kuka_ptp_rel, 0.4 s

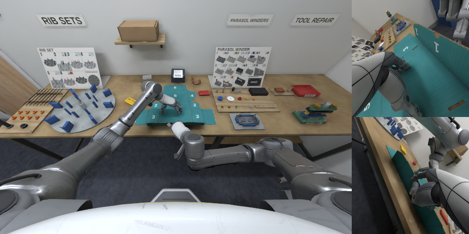R joints 37 34 -84 127 -16 -80 62, 475 -10 35, 38 -8 -92, 77 58 27, 0, tips 27 85 102, 31 124 129, 6 44 71, -10 41 63. L joints 41 16 -28 83 64 -83 -48, 648 36 11, 1 -3 -100, -1 100 -3, 104, tips 9 10 132, 25 -112 135, 6 -115 135, -11 -113 131. Torso joints 696. Base. Head 0 52. Camera 126 1 623, 62 0 -78, 0 -100 0

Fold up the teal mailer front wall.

R: PTP_REL {A1 17.78, A2 14.68, A3 1.04, A4 -2.98, A5 42.52, A6 25.29, A7 -22.95}
R: SET_index({index_x 1.2, index_y -1.5, index_z 0.1})
L: PTP_REL {A1 -0.03, A2 0.05, A3 0.04, A4 0.20, A5 0.01, A6 -0.08, A7 0.10}
L: GRIP(92.5)
L: SET_middle({middle_x 0.8, middle_y 2.0, middle_z 0.1})
